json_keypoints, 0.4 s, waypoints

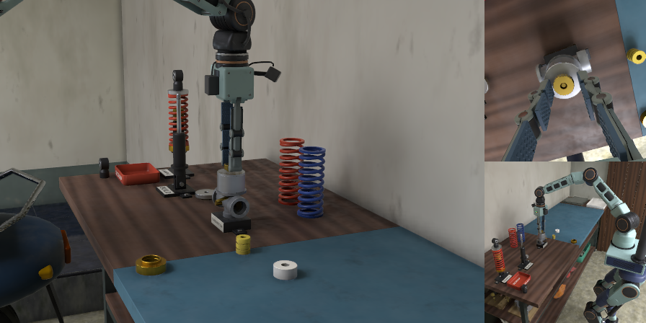R 626 -4 144, 0 0 -100, -6 -100 0, 37. Base. Camera 173 -1177 441, 37 90 -24, 93 -37 1
{"arm": {"points": [625.7, -4.3, 263.7, 627.7, 24.5, 143.8, 624.1, -32.2, 143.6]}, "base": [0.0, 0.0, 0.000]}

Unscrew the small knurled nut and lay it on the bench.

{"arm": {"points": [625.4, -2.3, 263.4, 647.5, 16.3, 143.6, 604.3, -20.5, 143.3]}}
